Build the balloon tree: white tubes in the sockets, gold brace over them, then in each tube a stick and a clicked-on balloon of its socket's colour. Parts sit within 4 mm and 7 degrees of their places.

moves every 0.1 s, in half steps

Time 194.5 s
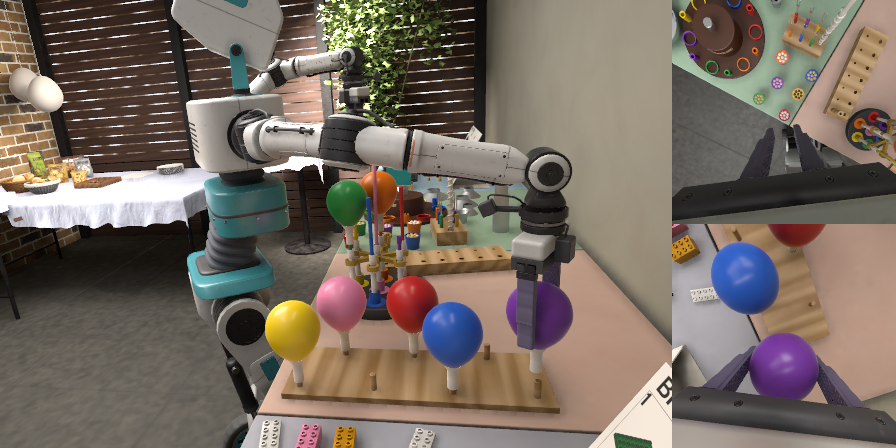C517 R575603426500600499565500576098e503523443 L511548641499600500547500412036e445487675

R470448558
R462450576500502500500
R459454585
R456458589501502503500
R455460590
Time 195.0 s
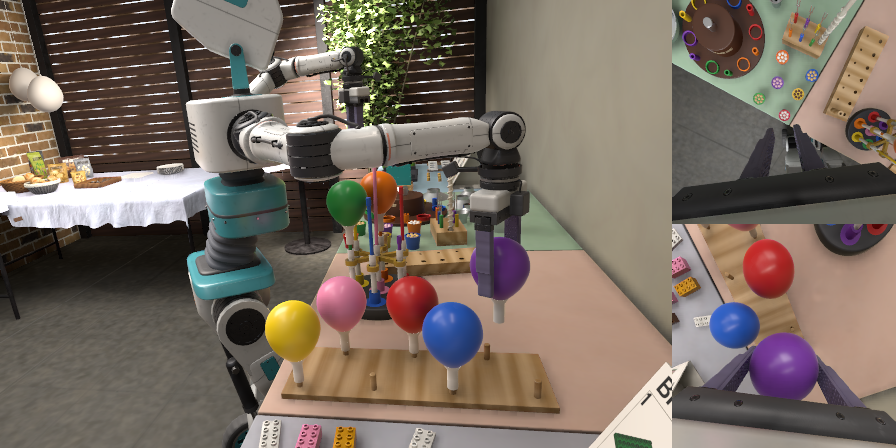C517 R564590447501600498566501575098e490524435 L511548641499600500547500412036e445487675

R455462590
R454466592503502503500
R454468592
R454468592
R454468592501500503500
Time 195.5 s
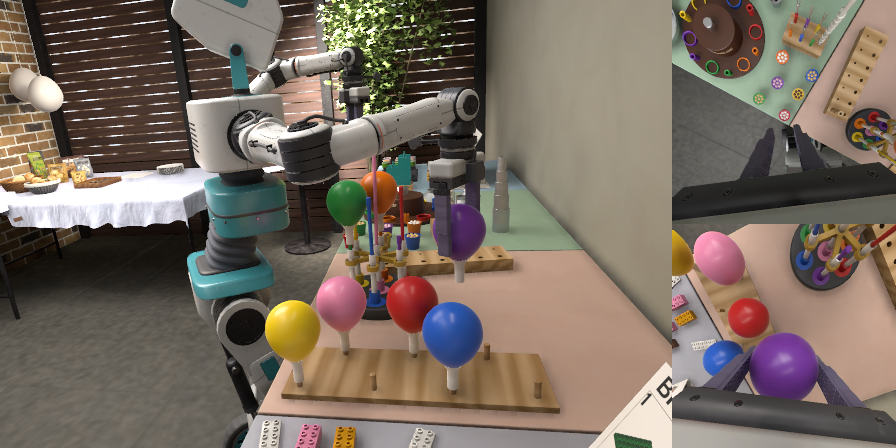C517 R552580471501600499566501575098e488525434 L511548641499600500547500412036e445487675

R454468594501502503500
R456470595
R454472594
R454472594e537472521 Le500502500
R454472594501502503500
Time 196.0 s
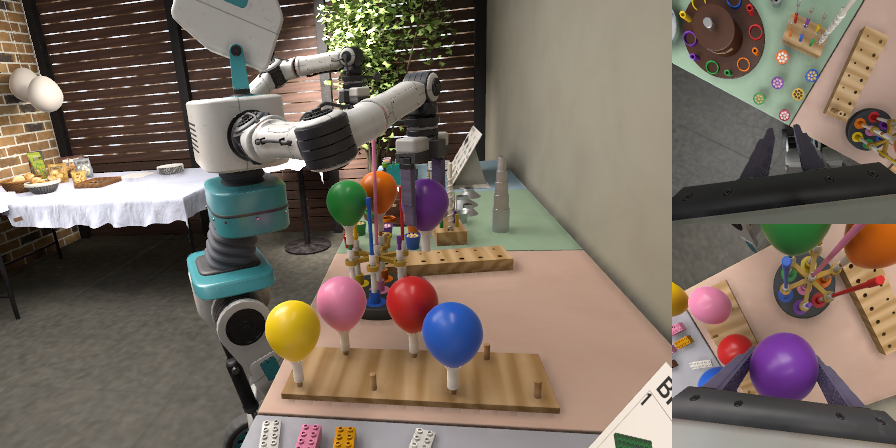C517 R540572495500600498567501574098e495521437 L511548641499600500547500412036e445487675

R454470594501502503500
R455478590
R460482582
R471490562501502503500
R480500542
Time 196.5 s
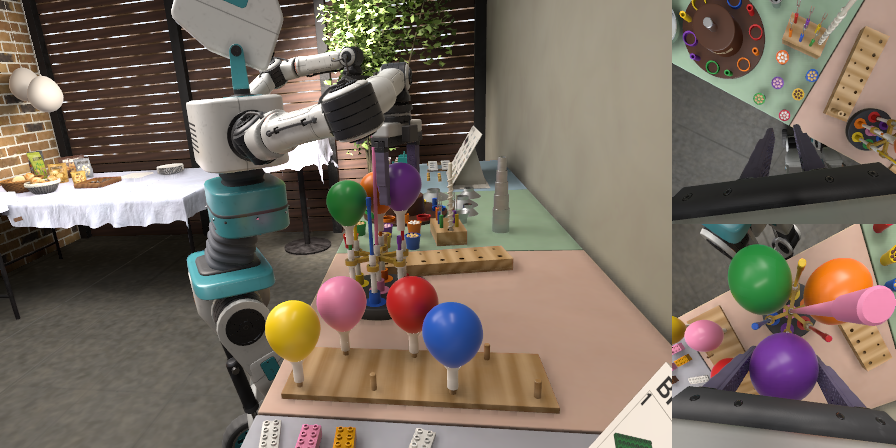C517 R530567516499600498569502573098e506511446 L511548641499600500547500412036e445487675

R489510522
R497516508
R502514501
R501510498
hold
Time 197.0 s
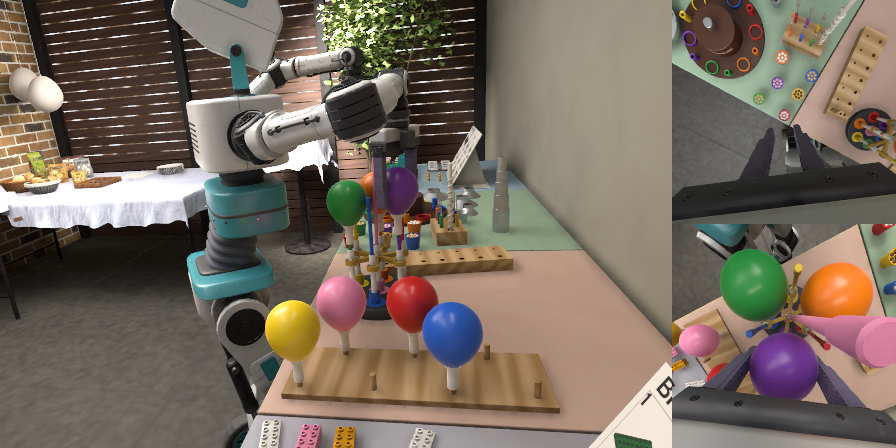C517 R529570518499600499569502573098e507511448 L511548641499600500547500412036e445487675

hold
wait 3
R501504503
R503510503503500499500
R501518503
R500522500
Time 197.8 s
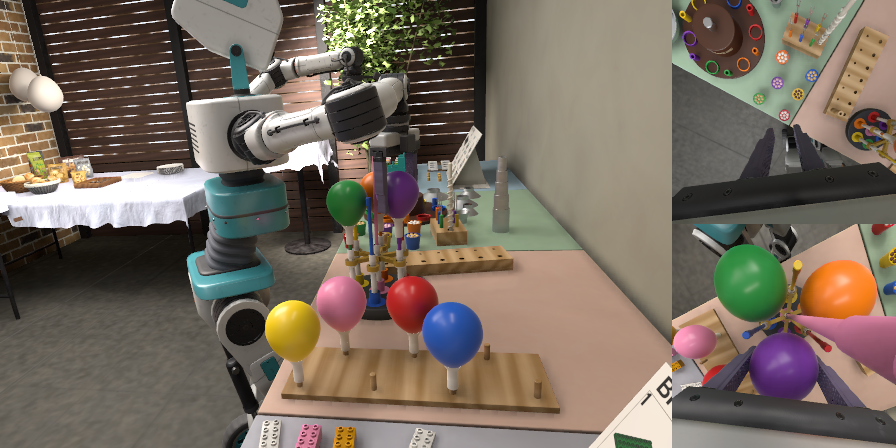C517 R530572518499600500569501573098e507512447 L511548641499600500547500412036e445487675

R500520500e498498499
R499514502
hold
hold
hold
R501508498
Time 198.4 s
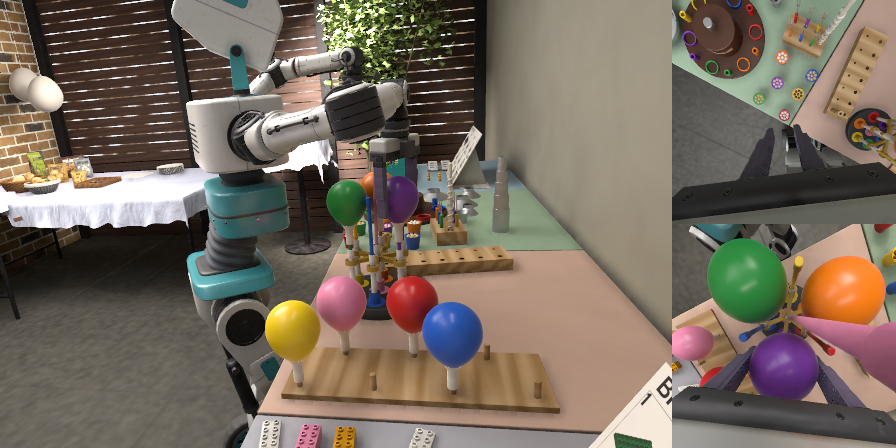C517 R530575518499600500569501573098e507512447 L511548641499600500547500412036e445487675

R499516497
R497524497499500502500
R497528495497500503500
R496538492496500505500
R494544492497500508500
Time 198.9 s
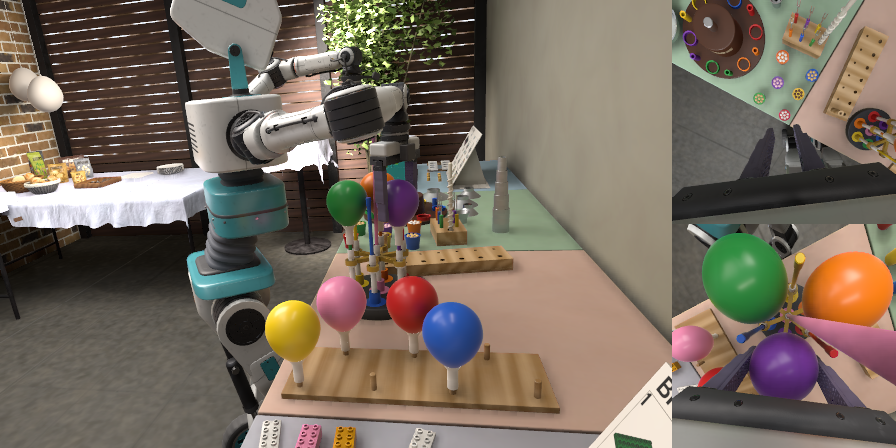C517 R530577518499600499569501573098e507513447 L510548642500600500547500412036e445487675

R495546490
hold
hold
R494546492496500505500
R505504497500500500500 L507502498
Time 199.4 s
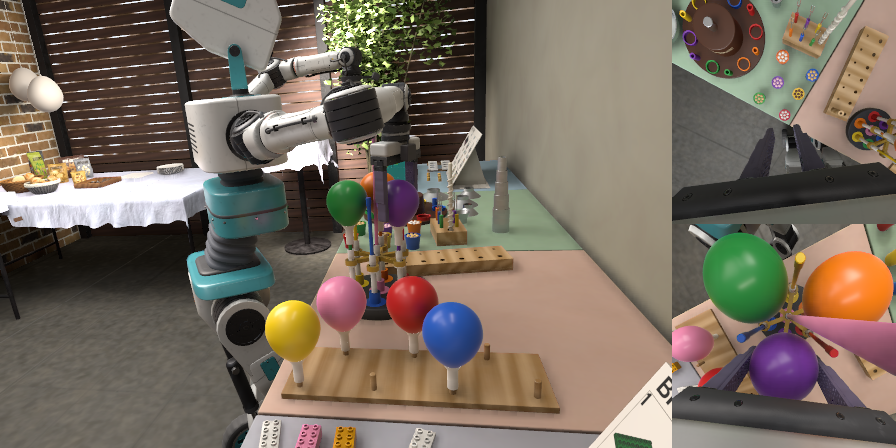C517 R529577518498600499568502573098e507513447 L510548642500600500547500412036e445488675

hold
hold
hold
hold
R500504500
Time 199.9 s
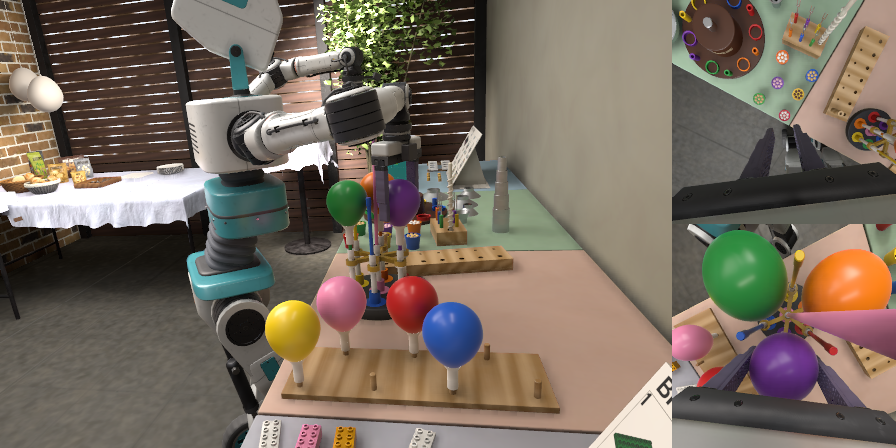C517 R530577518499600500568501573098e507513447 L511548641499600500547500412036e445488675

R500502500
R500500500
R498496499
R496490501
R496488501
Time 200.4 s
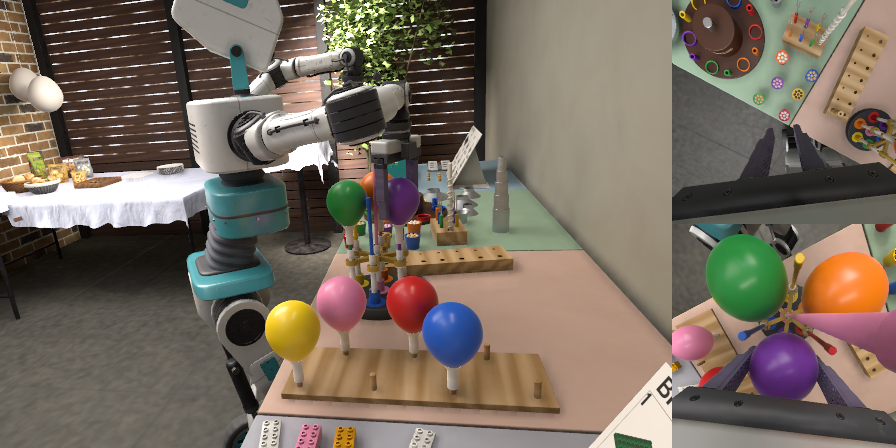C517 R530576518499600500568501573098e507513447 L511548641499600500547500412036e445488675

R497492501
R497496501
R500498500
hold
hold
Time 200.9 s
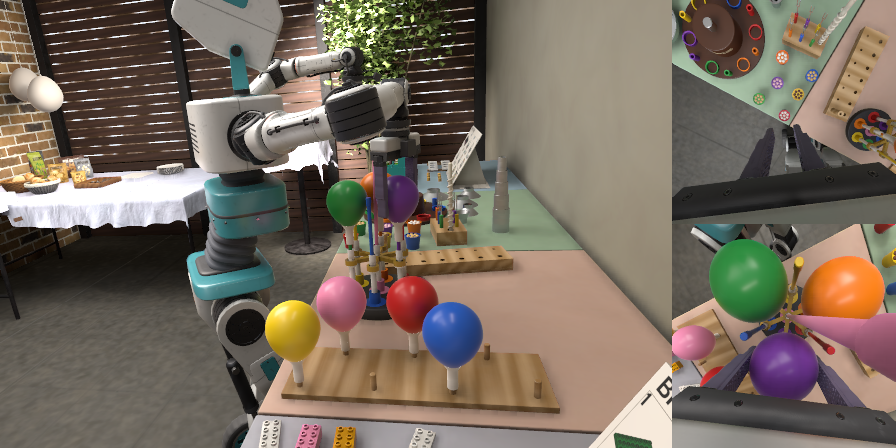C517 R530575518499600500568501573098e507512447 L511548641499600500547500412036e445488675

hold
R499502502
R501504503
hold
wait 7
R502502501
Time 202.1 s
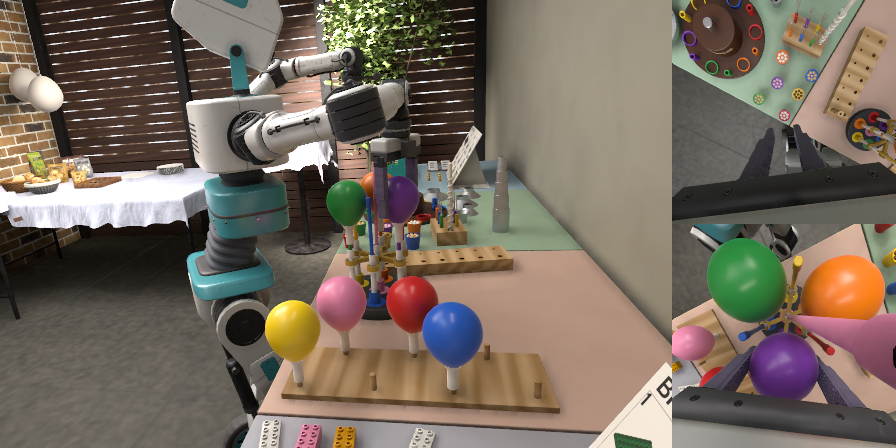C517 R530575518498600499568501573098e507512447 L511548641499600500547500412036e445488675

hold
R502502501
hold
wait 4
R500502500
hold
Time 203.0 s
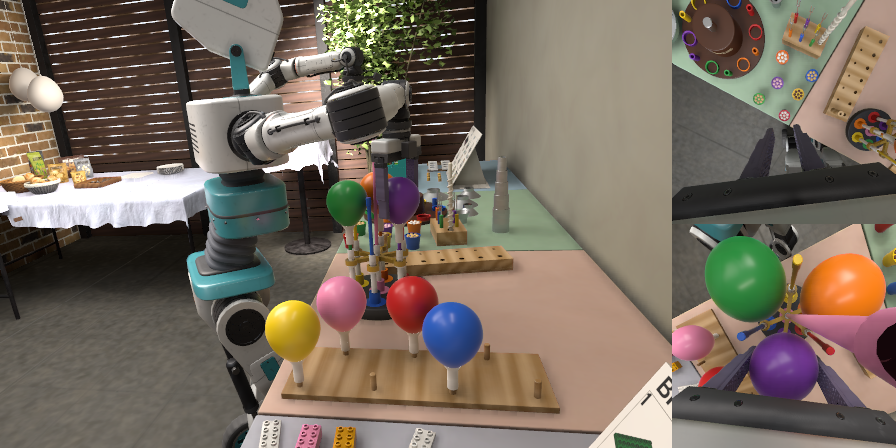C517 R530576518498600499568501573098e508512447 L511548641499600500547500412036e445488675

R501502498
hold
hold
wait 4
R500506500501500498509
R497510501
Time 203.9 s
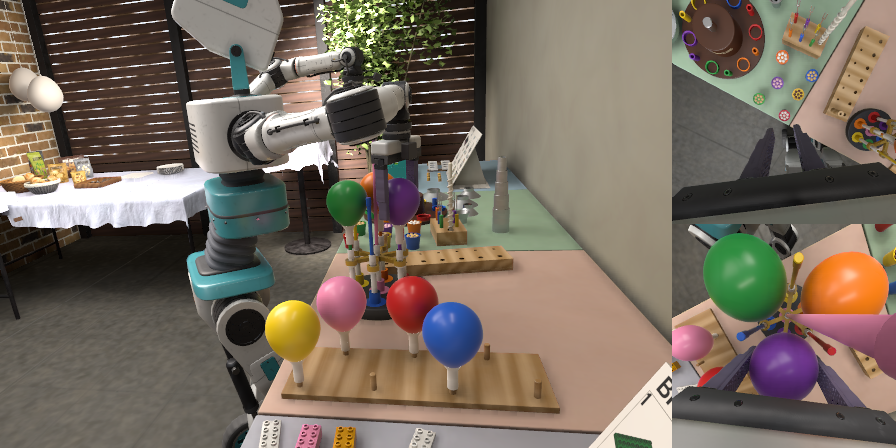C517 R530577518499600500568501573098e507513447 L511548641499600500547500412036e445488675

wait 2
R500504500500500500509 L500500500
R501502498500500500509
R501502498500500500509
R500504500500500500509
R500502500500500500509
